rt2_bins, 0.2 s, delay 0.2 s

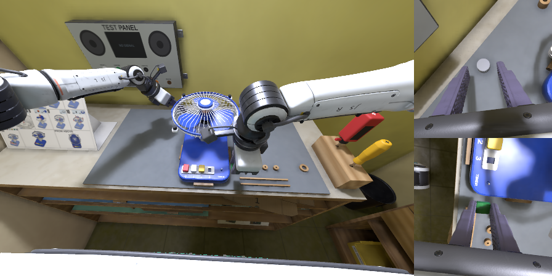R 369 -76 102, 16 0 -99, 99 0 16, 24. L 699 155 75, 43 -44 -79, -71 -70 0, 49. Camera 148 3 489, 65 3 -76, 4 -100 0

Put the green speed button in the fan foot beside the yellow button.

0 131 148 121 128 129 128 255 128 128 128 128 128 128 158
